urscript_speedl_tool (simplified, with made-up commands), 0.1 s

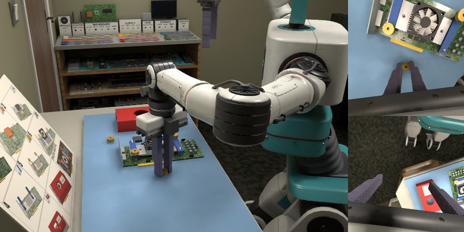R 123 267 1227, 0 100 0, -26 0 -97, 128. L -28 514 791, 0 100 0, 75 0 66, 20. Base. Camera 1393, 0 41 91, 100 0 0

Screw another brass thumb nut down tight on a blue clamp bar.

right: speedl(in_tool([0.000, 0.000, 0.000, 0.00, 0.00, 0.00]), a=5)
right: rq_move(0)
left: speedl(in_tool([-0.001, -0.001, -0.057, 0.00, 0.00, 0.00]), a=5)
left: rq_move(230)
set_base([0.000, 0.000, 0.00])
